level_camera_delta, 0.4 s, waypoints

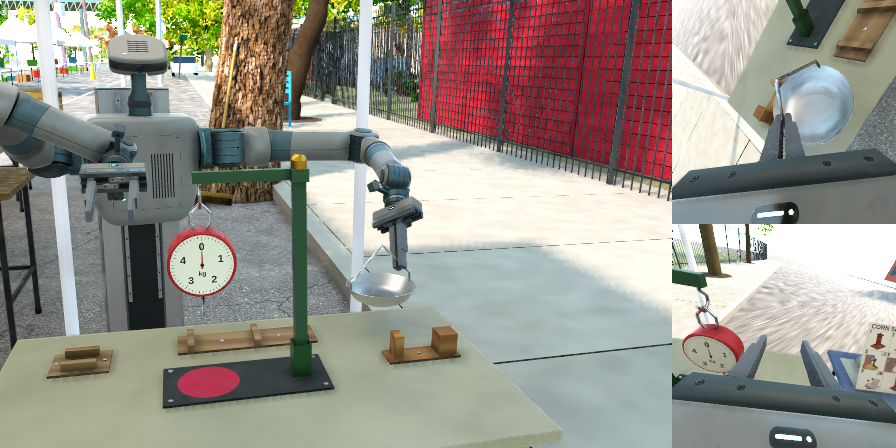R -423 289 1131, 24 30 -92, -97 0 -26, 64. L 170 483 1444, 1 70 -71, -75 48 46, 5. Base. Camera 641, 1 26 97, 100 -2 0

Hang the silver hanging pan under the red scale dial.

R500500500500500500500 L352504430500513501495 B500500500
